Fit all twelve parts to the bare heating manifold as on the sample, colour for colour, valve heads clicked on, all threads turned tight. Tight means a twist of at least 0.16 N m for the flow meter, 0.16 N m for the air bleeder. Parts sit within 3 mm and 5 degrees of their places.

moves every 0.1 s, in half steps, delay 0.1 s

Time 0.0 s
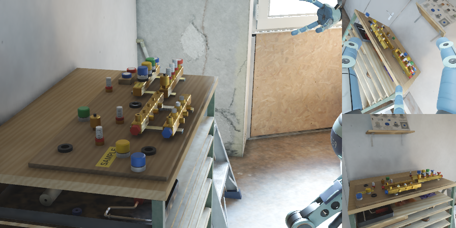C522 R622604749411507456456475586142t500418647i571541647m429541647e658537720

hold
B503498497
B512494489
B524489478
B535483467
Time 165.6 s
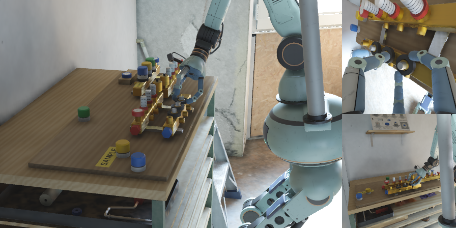C522 R507654683460567438535574557043t500471647i526514647m473514647e566534709

Ri491503496m510503496
Rm509503497
Ri492503497m508503497
Ri493503498m507503498
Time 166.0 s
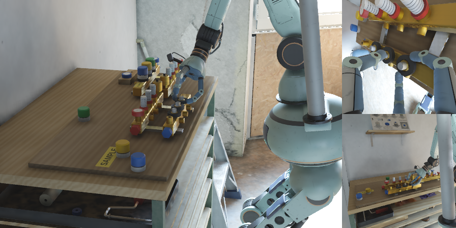C522 R507654682460567438535574557050t500464647i527516645m473516646e566534709

Rm507504498
Ri495502500m506503499
Ri496501500m504503499
Ri497501500
Ri498500500m502502500
Ri499500500m501501500
Ri500500501
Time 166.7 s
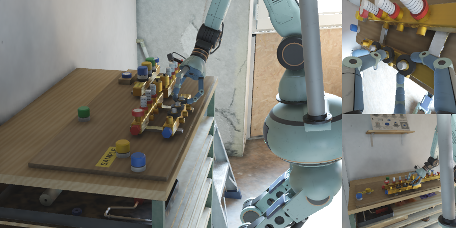C522 R507654683460567438535574557051t500464647i527519645m474519645e566534709

R500500500500498500500i500500501m500501501
R500500500500496500500i501500501m499501501
R498502501500496500500i501500500m498500501
R498500501500496500500i503499500m497499500
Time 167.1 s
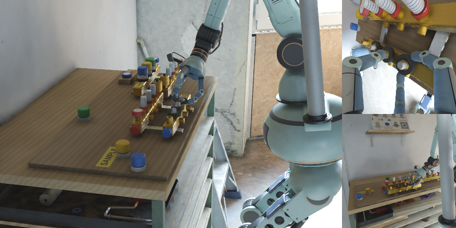C522 R507655683461567437534574558053t500464647i528519647m472520646e566534710

R500496500m497498500
R503478505i503500500
R502458512502498499500t500501500i500499500m500499500
R492440527508494498500t500507498i491495498m508495498
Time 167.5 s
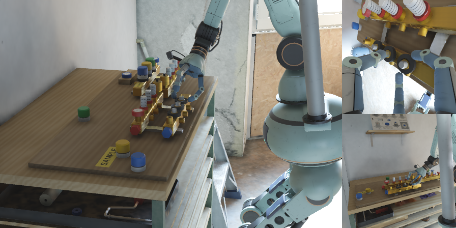C522 R507651684462567437533574558055t500464647i531518647m470518646e568533709

R477432545512488498500t500501500i499499500m500499500
R460446568516486496500t500509498i490494497m510494497
R447466585520484495500t500499501i503501501m498501501
R441480590520484495500
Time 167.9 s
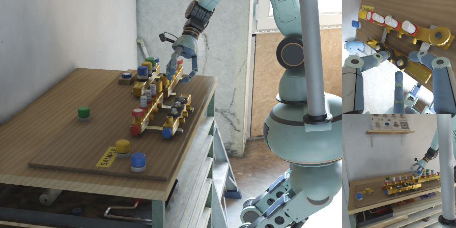C522 R501639695469574441529567568041t500470646i524514645m476514645e576530707

R442488592520484495500
R443492591521484497500
R442492590521484497500
R442494590521484497500
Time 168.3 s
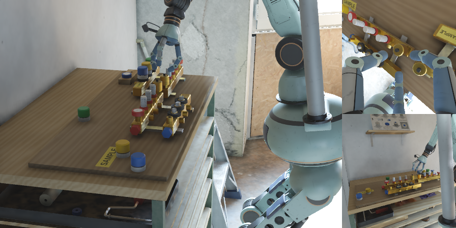C522 R488636716478584450522554581049t500467647i528516647m472516646e567534713

R442494592521482497500
R442494592521482497500
R442494592521484497500
R442496590521484497500
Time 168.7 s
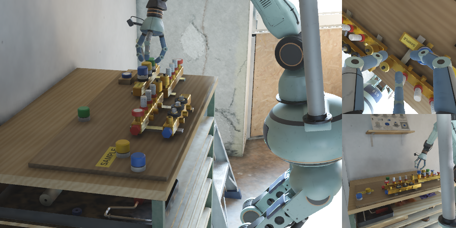C522 R476635736487591461511540591049t500467647i529516647m472516646e555542721

R442498590521484497500
R442506590521484497500
R444518589521484497500
R447536582521484497500
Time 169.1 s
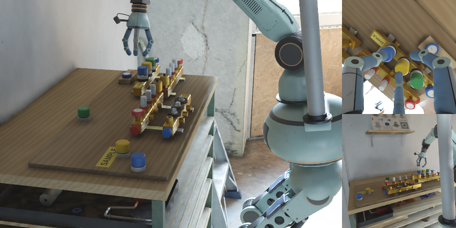C522 R464636756493596475500525597049t500467647i529516647m472516646e543555729

R453554572521484497500
R465572552521484497500
R476578532521482497500
R487564514522482499500
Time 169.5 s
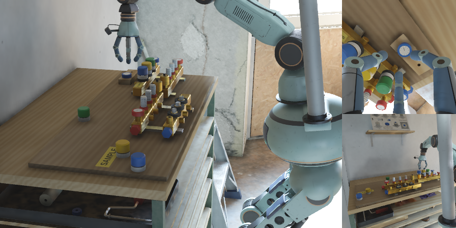C522 R455649770499599489489511599049t500467647i529516647m472516646e532573736

R495544503520484498500
R499520498
R499506498504498500500
hold
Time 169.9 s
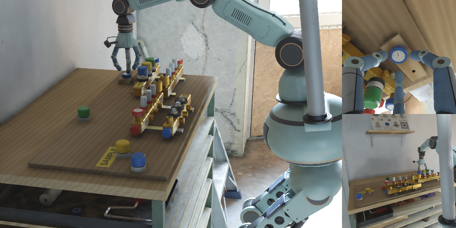C522 R454656772500600500480500598049t500467647i529516647m472516646e530576734

hold
R497504495499500503500
R495508491
R497508495
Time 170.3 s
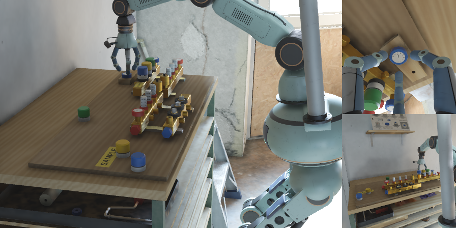C522 R453657771499600500480500598049t500467647i529516647m472516646e530575734

R499510498
R500516500
R500520500
R500516500
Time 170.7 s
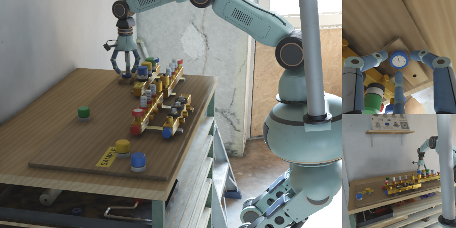C522 R453660771499600500480500598049t500467647i529516647m472516646e529575734

R500508500
R502504499
hold
hold
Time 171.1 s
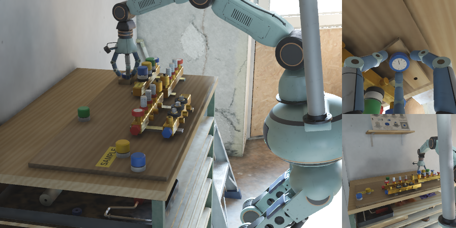C522 R453662770499600500480500598049t500467647i529516647m472516646e529576734

hold
Rt500512500i490494500m510494500
Rt500504499i495498499m504498499
Rt500509497i489494496m510494496
Rt500513495i484491493m516491493
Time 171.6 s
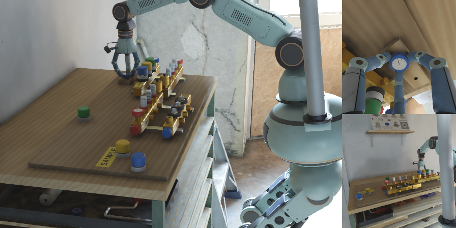C522 R453662770499600500480500598037t500473646i523513646m477513646e529576734

R500488500t500514495i483491493m517491493
R500468500t500512496
R502444495i484491493
R505422484
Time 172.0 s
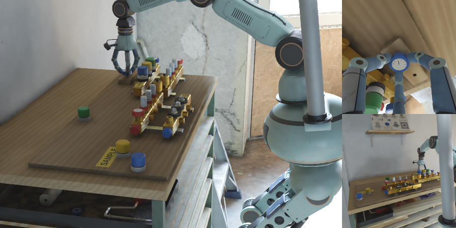C522 R453655770499600500480500598033t500476646i522512646m479512645e530573733

R513414461
R520426434
R527446414
R530464403
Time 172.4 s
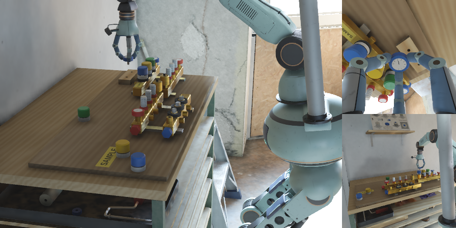C522 R457641760499600501480499598033t500476646i522512646m479512645e535564728

R533478399
R532488397
R532492397
R534494396
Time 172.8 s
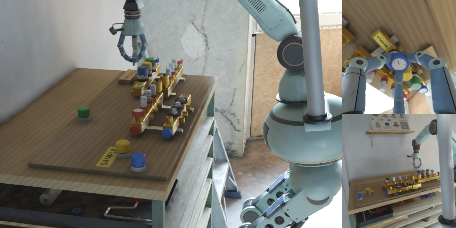C522 R465636735499600501480499598033t500476646i522512646m479512645e546548714

R534496396
R532496397
R532496397
R534496396
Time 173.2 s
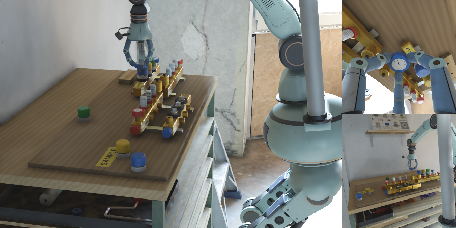C522 R471636715499600501480499598033t500476646i522512646m479512645e551542707

R534494396
R534494396
R532496397
R532496397
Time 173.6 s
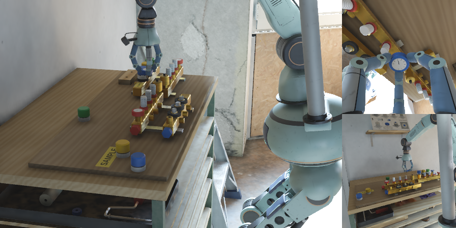C522 R479635693499600501480499598033t500476646i522512646m479512645e558537700

R533496395
R534496396
R533498399
R532498397500500500500
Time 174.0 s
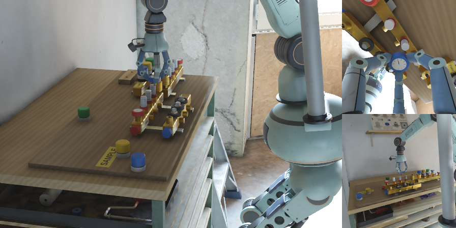C522 R487634670499600501480499598033t500476646i522512646m479512645e562535694

R531504396
R532512397
R530524406
R526538419
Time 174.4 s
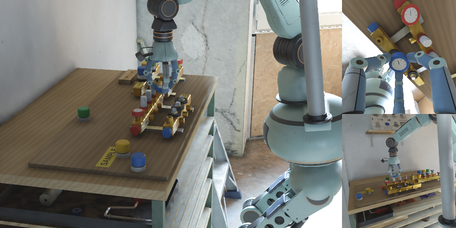C522 R494636648499600501480499598033t500476646i522512646m479512645e562536687

R518546442
R510546469
R504532491
R500514500
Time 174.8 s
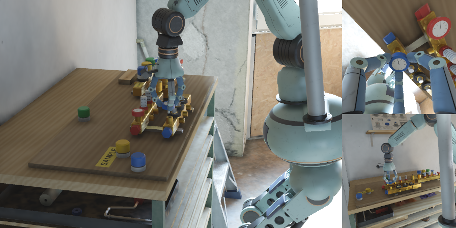C522 R497645637499600501480499598033t500475646i522512646m479512645e559539681

Ri483492493
hold
hold
R502500499498498501500
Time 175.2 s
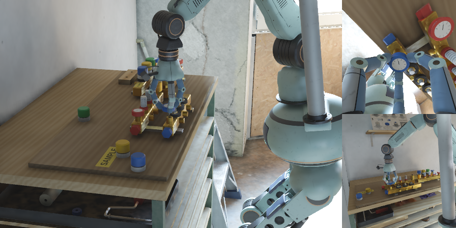C522 R497646637499600501480499598033t500476646i521512646m479512645e558539680

R505500497496498500500
R505502497
hold
R500506500
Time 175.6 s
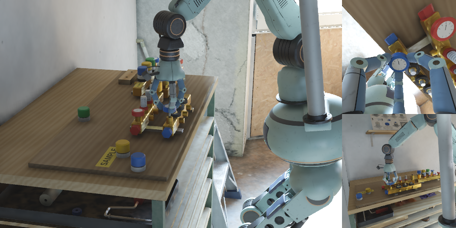C522 R498646637499600499479501598033t500476646i521512646m479512645e559539681

R500508500
R500510500
R500512500
R500512500
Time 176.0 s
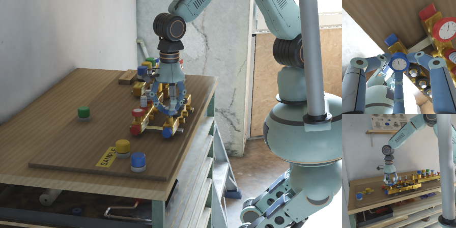C522 R498648636499600499479501598033t500476646i521512646m479512645e558539680

R500512500
R500510500
R500510500
R500508500
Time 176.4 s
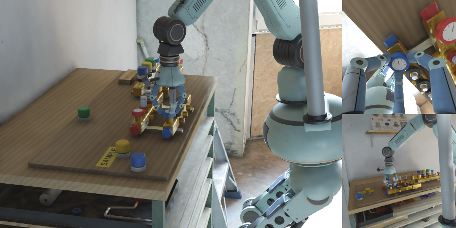C522 R498650636499600499479501598033t500476646i521512646m479512645e557540680

R500506500
Rt500511496i484492493m515493494
Rt500505498i492496497m507497497
Rt500499500i500500501m499500500
Rt500498500i502501500m498501500
Rt500496500i504502500m497502500
hold
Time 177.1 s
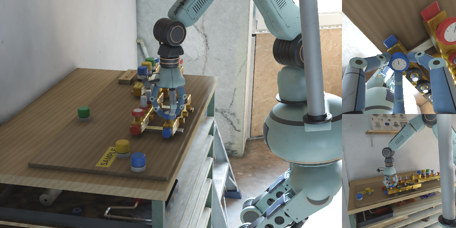C522 R498651637499600499479501598037t500474646i523513647m477513646e557540680

hold
Rt500498500i502501500m498501500
Rm498501501
Rt500498501i501501500
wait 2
R500498500t500499500i501501500m499501500
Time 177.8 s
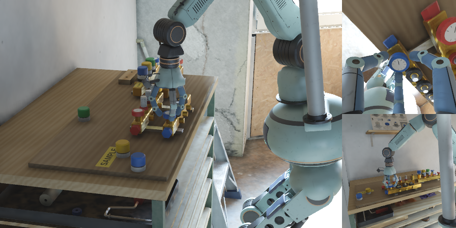C522 R498652636499600499479501598046t500469647i527516646m473515647e556540679

R500480500t500495500i504502500m496503500
R498460501497496502500i504502500
R489442509491486509500t500497500
R476432518488478516500
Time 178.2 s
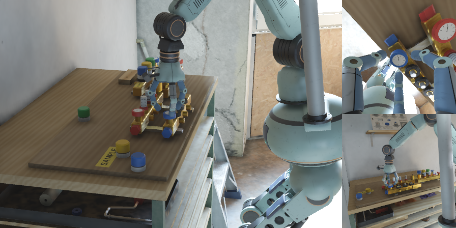C522 R497646637498600497477503597054t500464647i530517647m470518647e558539681

R455442530486474519500
R436462541487472521500
R425482546488472523500
R423496547488474523500
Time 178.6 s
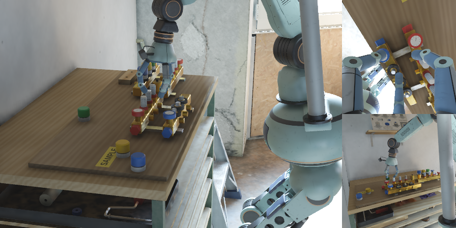C522 R486635643485598485457507590056t500464647i531518647m469518647e564535688

R423506547489474525500
R423512547490474526500
R423516550491474525500
R422516548492474527500
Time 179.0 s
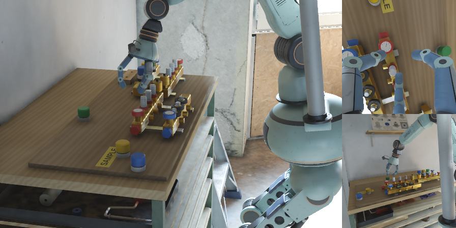C522 R466636655470591471437504578056t500464647i531518647m469518647e558537693

R423518547493476529500
R425520546494476531500
R423524547494476531500
R425528546496476530500
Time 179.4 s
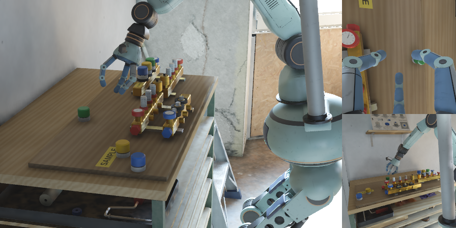C522 R451640663459583461426495567056t500464647i531518647m469518647e551541696

R427534545497478531500
R433542540496480534500
R447548532496480534500
R461550524498480533500
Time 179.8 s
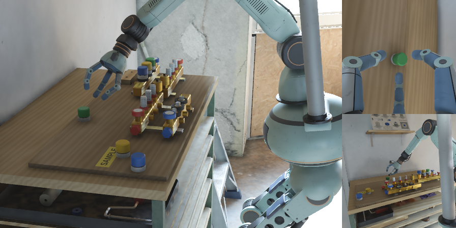C522 R436648673448571452419478555056t500464647i531518647m469518647e540551702

R476544514499482535500
R490534506500484532500
R498518501500490521500
R500506500500496509500
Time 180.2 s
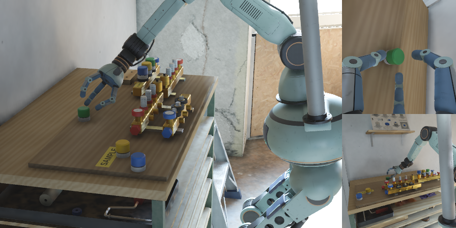C522 R431656675440558444420460545056t500464647i531518647m469518647e532560706

hold
hold
R491512491
R481524483
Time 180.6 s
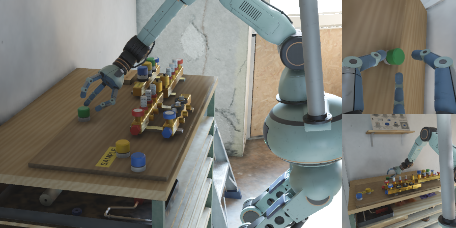C522 R431656675439557444421459544056t500464647i531518647m469518647e531561706

R478530480
R481528483
R487520489
R494514494
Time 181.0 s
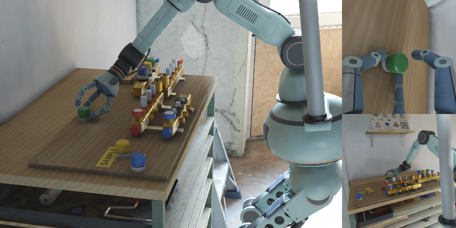C522 R426663671440557444420459544056t500464647i531518647m469518647e527566705

R496506497
hold
hold
hold
Rt500512500i490494500m510494500
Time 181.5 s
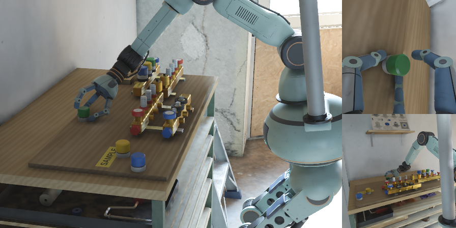C522 R426664671439557444420459544056t500464647i531518647m469518647e526568704

hold
Rt500512500i490494500m511494500
Rt500505497i494497497m507495496
Rt500514493i482490490m519487489
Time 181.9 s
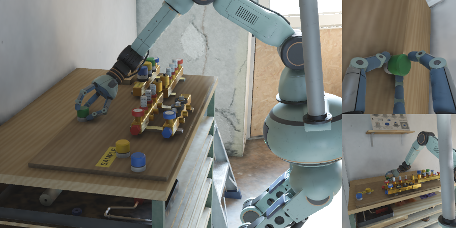C522 R426664671439557444420459544041t500473648i524514648m475516648e526568704

Rt500521488i474485483m528482482
R502490499500498500500t500521490i475487486m527484485
R502472499500494500500t500523488i473487484m530482481
R512448498500492500500t500525487i470485481m533480478
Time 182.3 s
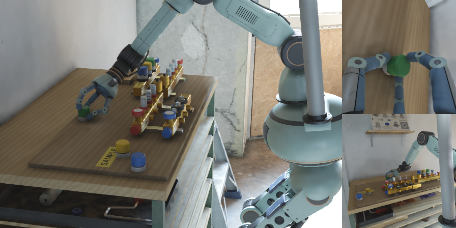C522 R426662671440557443420459543038t500474646i523512645m476515646e526568705

R529428495500490500500t500528485i467483478m536478475
R551422490500488500500
R572430485500486500500m535477474
R586444482500486500500
